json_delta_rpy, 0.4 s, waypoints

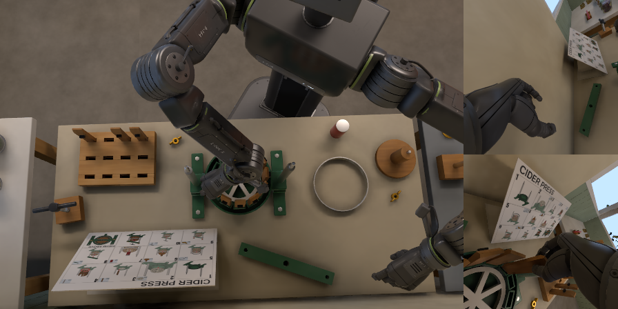R 451 -32 966, -12 -17 -98, 92 -39 -5, 7, tips 14 33 103, 19 53 104, 3 51 102, -8 33 56, -18 33 50. L 432 399 1142, 10 -4 -99, -93 34 -11, 32, tips 13 -9 104, 13 -70 106, 5 -36 62, -9 -34 56, -18 -32 50. Base. Camera 550 77 2048, -18 -11 -98, -50 87 0

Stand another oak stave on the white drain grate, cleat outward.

{"right": {"position": {"x": 0.8, "y": 0.4, "z": -11.8}, "rotation": {"roll": 0.1, "pitch": 0.0, "yaw": 0.0}, "grip": 0.00, "thumb": {"thumb_x": 0.2, "thumb_y": 8.5, "thumb_z": -3.3}, "index": {"index_x": -0.4, "index_y": -5.1, "index_z": -1.6}, "middle": {"middle_x": 0.3, "middle_y": -3.8, "middle_z": -1.7}, "ring": {"ring_x": -0.1, "ring_y": 0.1, "ring_z": -0.7}, "little": {"little_x": -0.5, "little_y": 0.0, "little_z": -0.3}}, "left": {"position": {"x": -0.1, "y": 0.4, "z": -0.2}, "grip": 0.40, "thumb": {"thumb_x": 0.0, "thumb_y": 0.2, "thumb_z": 0.1}, "middle": {"middle_x": 0.0, "middle_y": -0.2, "middle_z": -0.5}, "ring": {"ring_x": -0.1, "ring_y": -0.2, "ring_z": -0.2}, "little": {"little_x": 0.2, "little_y": 0.0, "little_z": -0.4}}}
